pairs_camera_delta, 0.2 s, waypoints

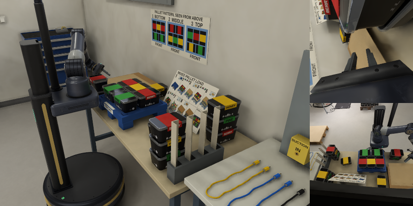R -395 -221 2113, 81 58 -3, -56 79 25, 31. Base. Camera 841, -2 -90 -44

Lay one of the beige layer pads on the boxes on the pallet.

position x=-37 y=+11 z=+19 rotation rx=-0.7 ry=-4.3 rz=-9.5 | base forward=+0 left=+0 turn_left=+0.0
